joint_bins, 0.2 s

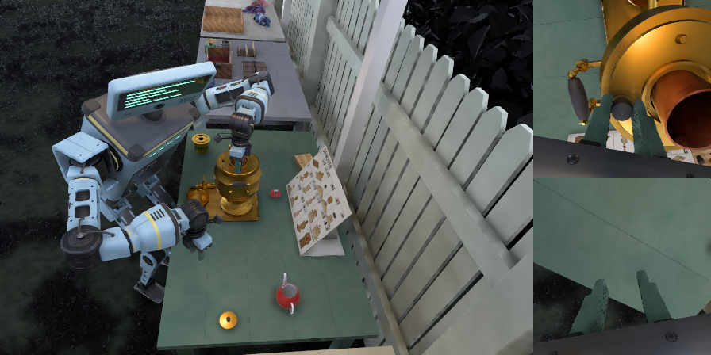R joints 122 47 -95 114 -91 86 -10, 469 -202 152, 0 0 -100, 97 -22 0, 34. L joints 146 38 -98 118 111 -88 95, 419 135 289, 0 0 -100, -27 96 0, 23. Torso joints 350. Base. Camera 942 -732 1155, -31 68 -67, 87 49 9

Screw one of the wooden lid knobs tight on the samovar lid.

128 128 128 128 128 128 128 79 122 129 135 128 125 123 41 0 127 128 128 128
